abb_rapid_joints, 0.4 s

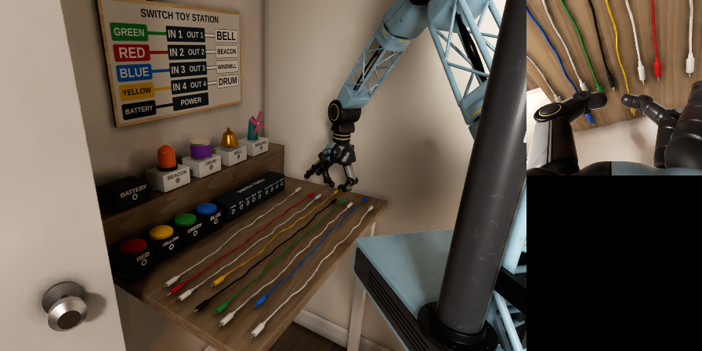R joints 5 38 12 105 -11 37 -12, 722 44 53, 3 1 -100, 91 42 3, 21, tips 0 -23 158, 30 124 157, 0 21 160, -30 124 157. Torso joints 438. Base. Camera -346 504 528, 92 -17 -35, -18 -98 0
MoveAbsJ [5.4,38.1,11.7,104.6,-11.1,36.9,-12.3], vmax, fine, tool0;
g_MoveTo 21.3;
Set_thumb [0.0,-23.4,157.7];
Set_index [30.3,124.3,157.2];
Set_middle [0.0,21.2,160.2];
Set_ring [-30.3,124.3,157.2];
Set_torso [437.8];
Set_base [0.0,0.0,0.0];

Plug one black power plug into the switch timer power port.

MoveAbsJ [4.9,38.9,11.8,105.4,-11.7,35.3,-12.7], vmax, fine, tool0;
g_MoveTo 19.4;
Set_thumb [0.0,-22.4,157.7];
Set_index [30.3,124.4,157.2];
Set_middle [0.0,20.2,160.2];
Set_ring [-30.3,124.4,157.2];
